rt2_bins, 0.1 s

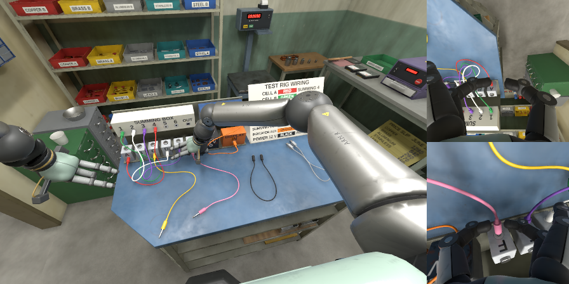R 662 -12 882, 28 25 -93, -2 97 25, 19, tips 0 -20 129, 23 96 134, 0 17 131, -23 101 130. L 492 343 1037, 21 -5 -98, 18 98 -1, 20, tips 0 20 129, 23 -103 129, 0 -18 130, -23 -102 129. Base. Camera 135 -13 1515, 68 -13 -73, -19 -98 0

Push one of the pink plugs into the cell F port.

0 126 128 128 125 127 128 220 128 128 128 128 128 128 128 128 128 128 128 128 128 128 128 128 128 128 213 128 128 128 128 128 128 128 128 128 128 128 128 128 128 128
